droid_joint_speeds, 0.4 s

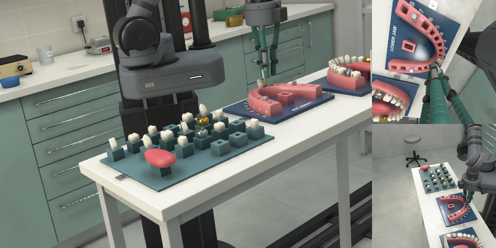R joints 14 -114 26 102 -17 62 80, 150 314 51, 0 -2 -100, 5 -100 2, 19. Torso joints 753. Base. Camera 1458 -62 390, -94 9 -32, 14 98 -14

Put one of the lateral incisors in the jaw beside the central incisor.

[0.05, -0.04, 0.12, 0.06, 0.07, -0.22, 0.06, 0.88, 0.000, 0.000, 0.000, 0.000]
